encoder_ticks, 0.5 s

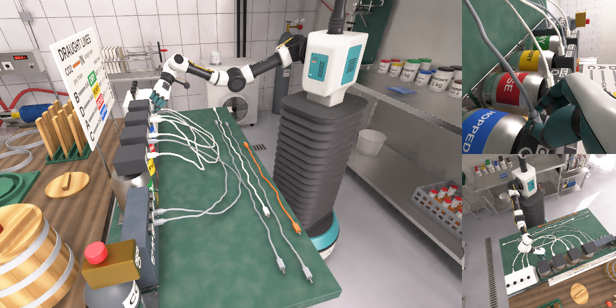R joints 58 27 59 54 -77 -98, 697 -403 1011, 64 -19 -75, 28 96 0, 3, tips 19 35 124, 16 61 125, 6 45 63, -10 43 56, -22 42 51. Torso joints 344. Base. Camera 1005 629 1444, -49 -67 -56, -81 59 -1
2705,2357,2717,2664,1170,927,3,19,35,124,16,61,125,6,45,63,-10,43,56,-22,42,51,344,0,0,2048

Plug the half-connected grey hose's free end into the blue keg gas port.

2672,2355,2775,2638,1186,982,13,20,27,123,17,68,125,6,45,65,-10,42,58,-22,41,53,344,0,0,2048
